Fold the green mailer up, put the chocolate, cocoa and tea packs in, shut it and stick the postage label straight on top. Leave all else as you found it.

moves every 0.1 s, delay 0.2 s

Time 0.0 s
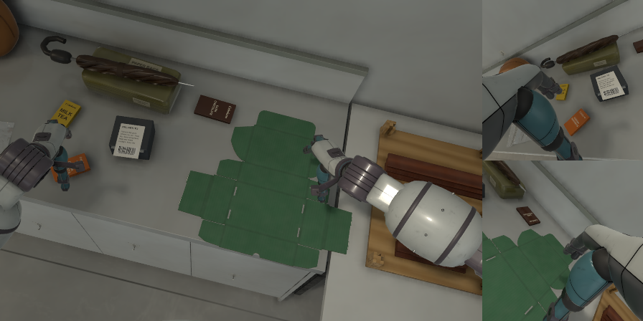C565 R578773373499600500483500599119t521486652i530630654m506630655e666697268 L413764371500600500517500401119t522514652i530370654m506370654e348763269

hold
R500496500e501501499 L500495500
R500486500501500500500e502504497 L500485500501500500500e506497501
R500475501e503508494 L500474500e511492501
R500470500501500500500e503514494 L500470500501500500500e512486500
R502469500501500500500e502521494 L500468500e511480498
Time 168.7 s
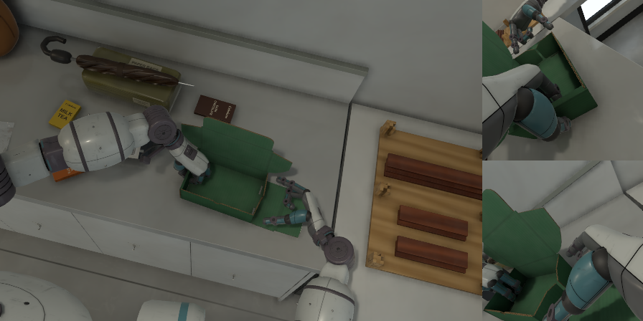C565 R559812364413538531533500594076t521492653i521622654m508555593e558789217 L491826389492600502405491531003t523454652i531431653m506429652e373757350

R475480478506497486500t500510500i500490500
R468487481506496484500t500509500
R464492486507496483500t500505500i500494500
R463494491507496483500t500504500i500495499
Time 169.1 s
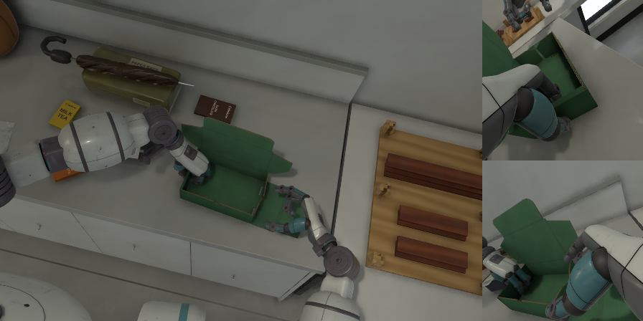C565 R551803354421553531528486595055t521506653i521608654m508555593e557786204 L491826389492600502405491531003t523454652i531431653m506429652e373757350

R462496496507496483500t500504500
R461497500507496483500 Lt503471487i498521490
R461499502507496483500i500498500
R461499504507496483500t501506500i501492499m500500498
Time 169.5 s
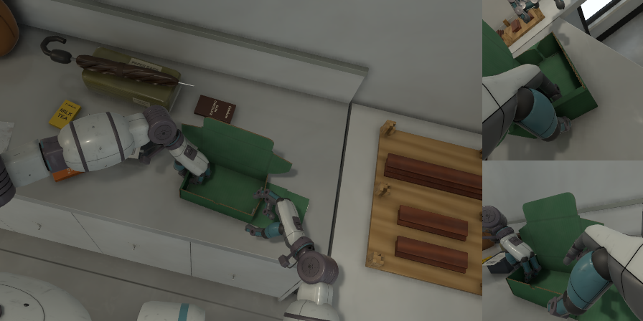C565 R536801352435568534517470594048t521511653i521603654m508555593e553786198 L491826389492600502405491531003t524454652i533431653m506429652e373757350

R461500505507496483500t500501499i500500499m501500500
R461500505507496483500t499500499e482511503
R461501504507496483500t499498499m500500501e477513503
R462501505507497483500t499499499
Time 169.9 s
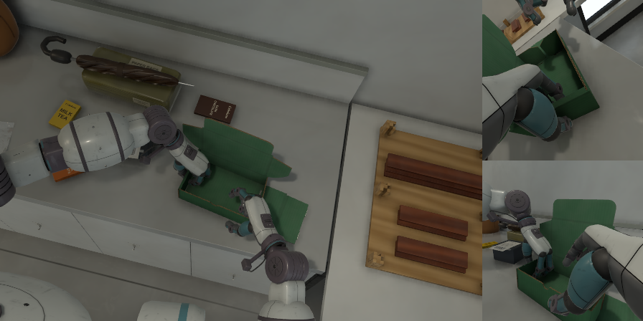C565 R520802354451579538503458591044t521513653i521601653m509554593e547789198 L491826389491600502405491531003t525454652i536432653m506429652e372757350

R462501506507497483500 Li493521490
R463504508507496483500
R465509511506496483500t501500500
R468515515506497484500
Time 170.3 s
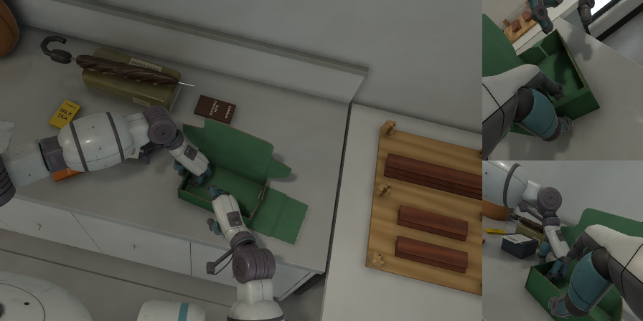C565 R504803356470584545486449585046t520512652i521603653m508555593e536795200 L491826389492600503405491531004t525455652i538434652m506429652e372757351

R471523521504498489500 Lt503468487i490520490m500508497
R474527523502499494500e474514519
R484519516e483509513
R495508506e494503505 Li495520490m501509496
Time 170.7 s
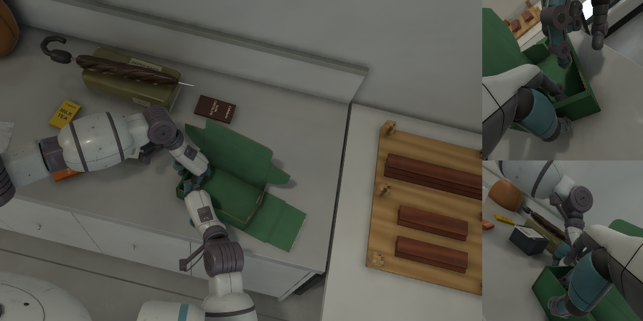C565 R491812364483585550474447581046t521512652i521603653m508555593e524801207 L491826389491600503405491531004t523455652i534433653m506428653e372757351

hold
Lt508469487i498519491
Li503515493
hold
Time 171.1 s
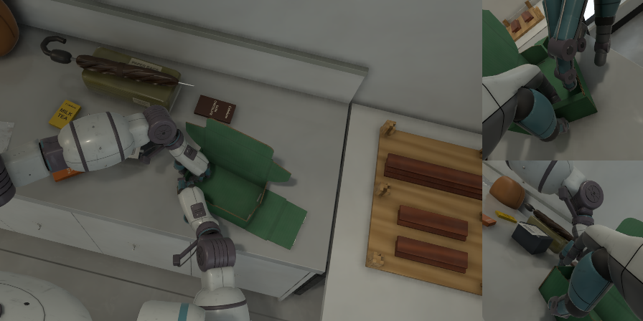C565 R490814365484585550474447581046t521512652i521603653m508555593e522802208 L491826389491600502405491531004t518455652i526433652m506429652e373757351

R499499500 Li501517492m500507497
hold
hold
hold
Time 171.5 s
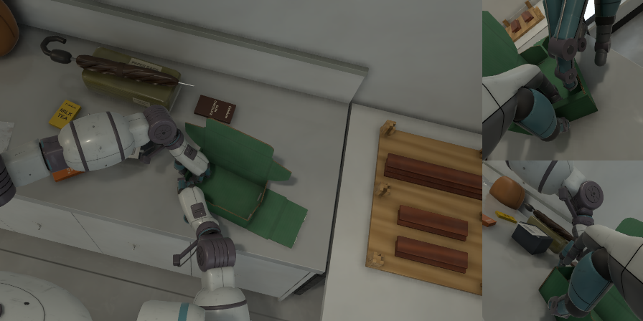C565 R490813365483585550474447581046t521512652i521603653m508555593e522802208 L491826389491600502405491531004t520454652i529432653m507429653e373757351

R498502500500503500500
R496505500500506500500e477503495
R494507501500507500500e473503495 Lt510469486i500518491m500508496
R494507501500507499500e474502496
R497508501e486501496
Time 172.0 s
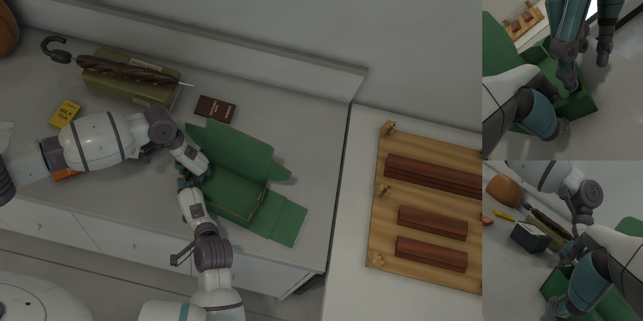C565 R489815365486585551478448582046t521512652i521603653m508555593e515803206 L491826389491600502405491531004t520454652i529432653m507429653e373757351

R500510499500502500500e503498496
R502511498e512497496
R502512498i500499501e514497497
R502515499i500497501e513497498 Lt511470487
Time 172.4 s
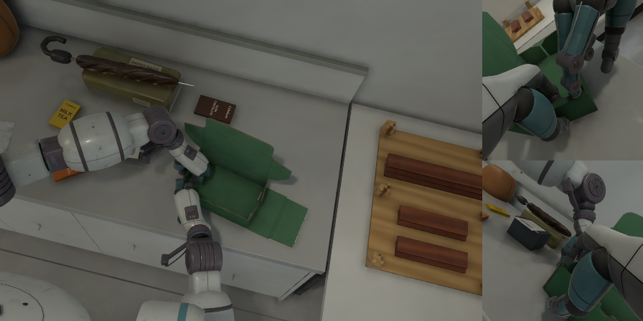C565 R488818366489585552483447583047t521512652i521605652m508555593e514802205 L491826389491600502405491531004t521454652i529431652m507428653e373757350

R502517500i500494501e511498500
R502520501i501491501
R503523501t499500500i501489501
R503525502t498500500i501484502
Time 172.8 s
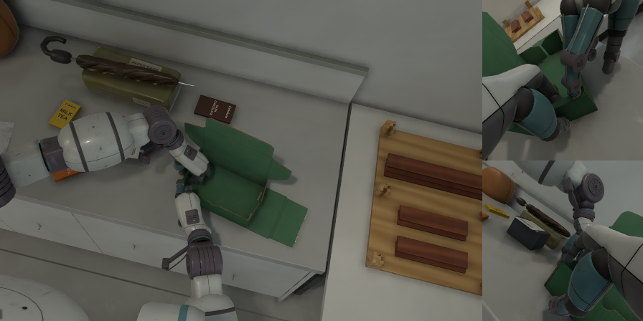C565 R488820364488583555483444581050t521512652i521612652m508555593e519800203 L491826389492600502405491531004t521454652i529432652m507428653e373757350

R503527503i502480502
Ri502476502
R501522504i503470502
Ri503465501
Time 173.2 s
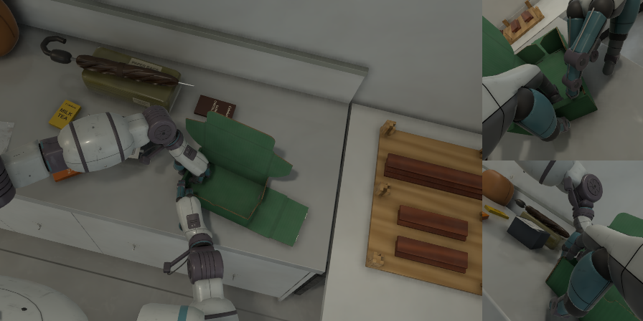C565 R488822364488581558483441579055t520512652i520621651m508555593e521799201 L491826389491600503405491531004t520454652i529432652m507428653e373757350

Ri504462501
Ri505458500
Ri505455499
Ri506453498 Lt512470487m500509496
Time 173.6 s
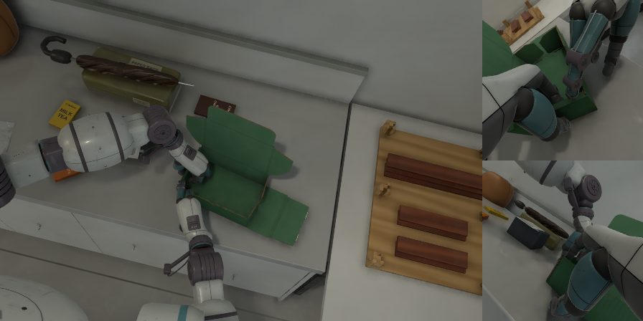C565 R488822364488580559483440578055t519512652i519620651m508555593e521799200 L491826389492600502405491531004t520454652i529432652m507428653e373757350

Ri506451497
Ri507452496
R501522503i507452495
Ri507452494
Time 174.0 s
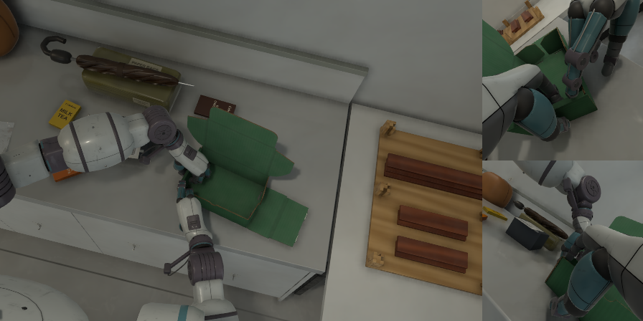C565 R489822364488579560484439578053t519512652i519617652m508555593e521799201 L491826389491600502405491531004t521454652i529431652m506428653e373757350

Ri507452494 Lt513475490i500515494m500507497
Ri507452494 Lt512481493i500511496m500505497
Lt510485495i500508497m500504498
Lt509488496i500507498
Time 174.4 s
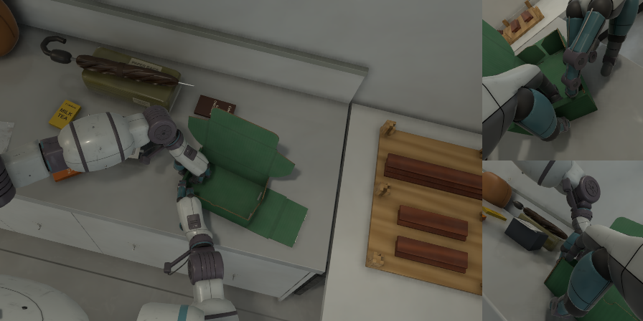C565 R489821364488579560484439578052t519512652i519615652m508555593e521799201 L491826389491600503405491531004t521454652i529431653m506428653e373757350

Lt508490497i500505498m500504498
Lt507491498m500503499
Ri508453494 Lt506492498
Lt505492498i500504499m500502499
Lt505492498
Lt505493498i500503499
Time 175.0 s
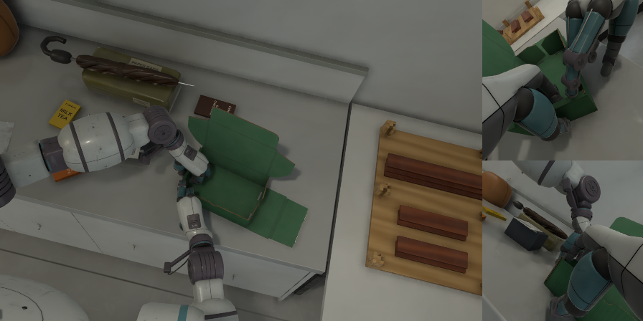C565 R489821365488579560484439578052t520512652i521615652m508555593e520800201 L491826389491600503405491531006t522455653i529431653m506427653e373757350

Ri506453494
R499521501 Lt505485495i500508497m500504498
R498515502 Lt506474489i500515493m500508496
R497509503 Lt503485495i500509497m500505498
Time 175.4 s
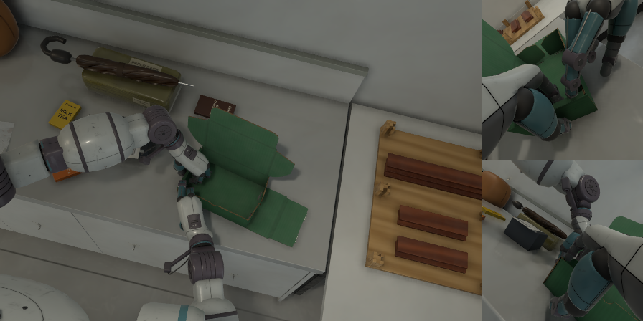C565 R489821365488580559485440578052t520512652i521614652m508555593e520800201 L491826389491600503405491531006t522455653i530431653m506427653e373757350

R496504503 Lt500499500i499500500m500500501
R496500502 Lt500501500i499499500
R496497501
R497499500e507502509 Lt500499500m500500499
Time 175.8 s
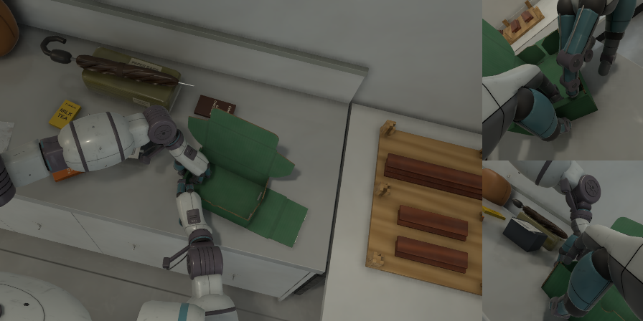C565 R488818366489582556484443580044t520512652i522599653m508555593e518801204 L491826389491600502405491531008t522456653i529430653m506427654e373757351

R499503499i502477494
R501509499i501486497 Lm500501499
R501516498t501500500i500493499 Lt500498500i500501500
R502521497i500497500
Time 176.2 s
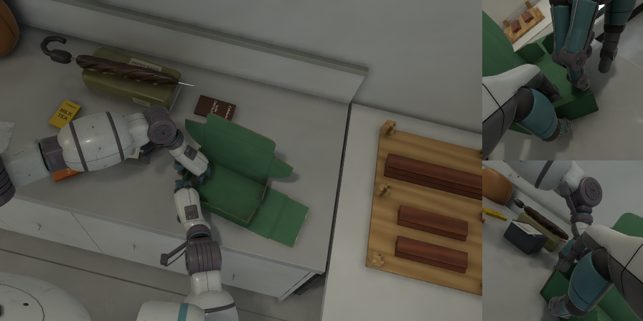C565 R487815367489584554483445582035t520513652i525582650m508555593e519802206 L491825389491600503405491531008t523457653i529430653m506427653e372757351

R502526497t502500500i500500501 Li501502500
R501528499i500498500 Lt500498499
R501530500i501497501 Lt500497499i500502500
R502533501i500496501 Lt501496499
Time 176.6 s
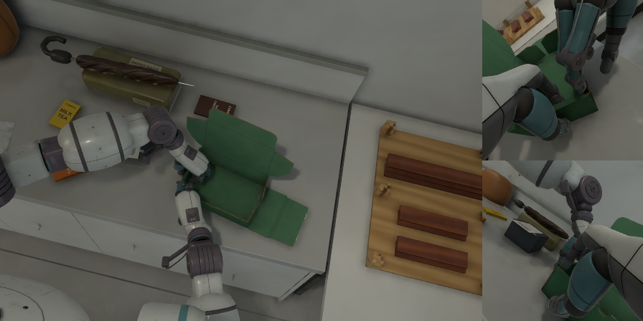C565 R488817365488582556484443581042t521513652i523595652m508555593e521801204 L491825389491600503405491531008t522457654i530430653m506427653e373757351

R504536503i500494501
R504534504t499500500 Lt502495498
Rt499500500i500480500
R504525505t500500501i500474501 Lt503494498
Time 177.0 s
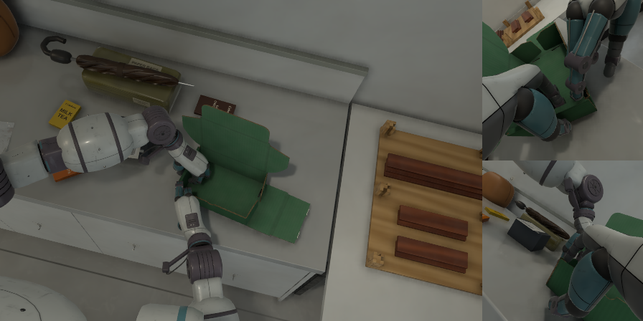C565 R487822364487580558483440578052t522512652i522615652m508555593e523799202 L491825389491600503405491531008t521458653i530431654m506428653e373757350

Rt500500501i500470500 Lt503493498m500501500
Rt499500500i500467500
Ri501464499 Lt503492498i500500499
Ri503461499
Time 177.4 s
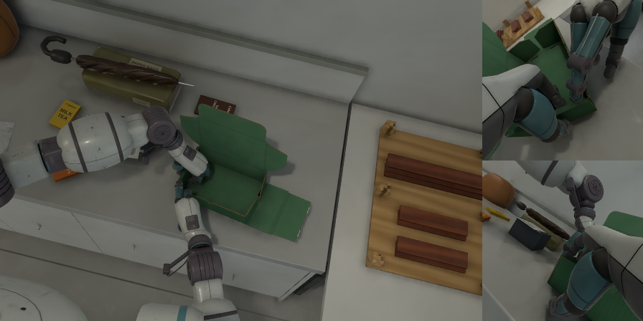C565 R487822364487580559483440578053t521512653i521617652m508555593e524799201 L491825389491600503405491531008t521458653i529431654m506428653e373757351

R503520505i503459498 Lt504492498m500501500
R503517505i504457497 Lt504492498
R502515505i505456496 Lt504491499m500502500
R502513505i505457496
